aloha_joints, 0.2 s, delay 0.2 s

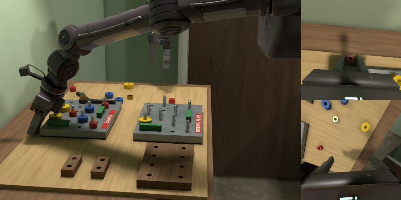R joints 121 61 -134 108 -70 8 -77, 444 -334 119, 0 0 -100, 50 -87 0, 110. L joints 82 -1 -119 27 -46 5 -50, 752 103 30, 45 0 -89, 0 -100 0, 36. Torso joints 778. Base. Camera 297 1242 523, 11 -94 -33, -99 -11 0
[1.426, -0.017, -2.083, 0.476, -0.799, 0.084, -0.876, 0.33, 2.111, 1.073, -2.340, 1.892, -1.223, 0.144, -1.345, 1.00, 0.778, 0.000, 0.000, 0.000]

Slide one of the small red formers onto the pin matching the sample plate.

[1.422, -0.026, -2.087, 0.459, -0.801, 0.092, -0.880, 0.00, 2.111, 1.073, -2.341, 1.891, -1.223, 0.144, -1.346, 1.00, 0.778, 0.000, 0.000, 0.000]
